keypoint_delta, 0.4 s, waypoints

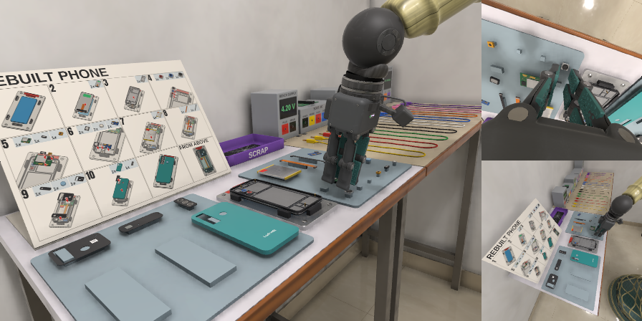R 166 213 572, -15 98 15, -70 0 -71, 19. Camera 1140, -2 29 96, 100 7 0

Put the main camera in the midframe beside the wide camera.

R500511500505500503498501496
